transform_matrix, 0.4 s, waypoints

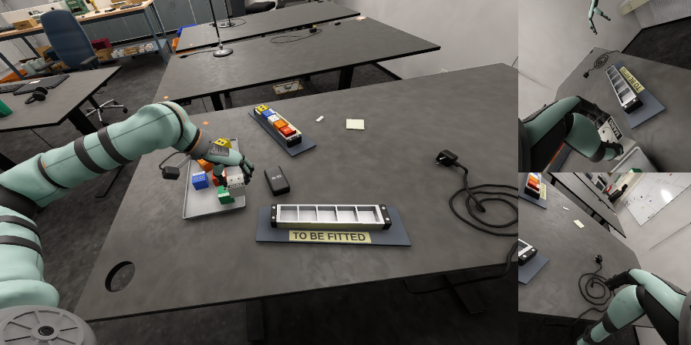R 515 -257 179, 0 0 -100, 100 0 0, 81, tips 13 -10 103, 18 89 104, 3 90 105. L 480 273 126, -1 0 -100, -55 83 1, 36, tips 13 -14 105, 17 -62 105, 3 -62 106. Base. Camera 230 40 500, 57 37 -73, 42 -90 -13
right matrix: 0.000 1.000 -0.003 0.515 1.000 0.000 -0.003 -0.257 -0.003 -0.003 -1.000 0.179; gripper: 0.081; thumb: 0.013 -0.010 0.103; index: 0.018 0.089 0.104; middle: 0.003 0.090 0.105
left matrix: -0.833 -0.553 -0.008 0.480 -0.553 0.833 0.004 0.273 0.005 0.008 -1.000 0.126; gripper: 0.036; thumb: 0.013 -0.014 0.105; index: 0.017 -0.062 0.105; middle: 0.003 -0.062 0.106
base: 0.000 0.000 0.000

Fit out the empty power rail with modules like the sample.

right matrix: 0.000 1.000 -0.001 0.516 1.000 0.000 -0.001 -0.257 -0.001 -0.001 -1.000 0.179
left matrix: -0.915 -0.404 -0.002 0.511 -0.404 0.915 -0.003 0.109 0.003 -0.002 -1.000 0.122; gripper: 0.021; thumb: 0.015 -0.045 0.095; index: 0.017 -0.042 0.100; middle: 0.004 -0.051 0.102
